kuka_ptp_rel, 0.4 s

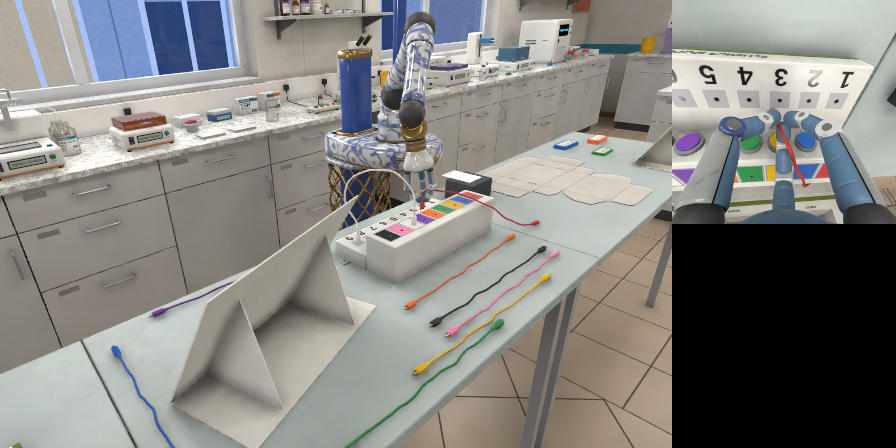R joints 28 40 -19 100 32 43 -131, 448 -305 98, 14 8 -99, 43 89 14, 3, tips 0 -13 147, 7 4 147, -7 4 147. Torso joints 583. Base. Camera 1213 -1289 593, -70 58 -42, 66 75 -4

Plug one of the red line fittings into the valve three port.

PTP_REL {A1 -0.35, A2 -1.80, A3 0.39, A4 3.64, A5 0.17, A6 -1.96, A7 -0.55}
GRIP(0.1)
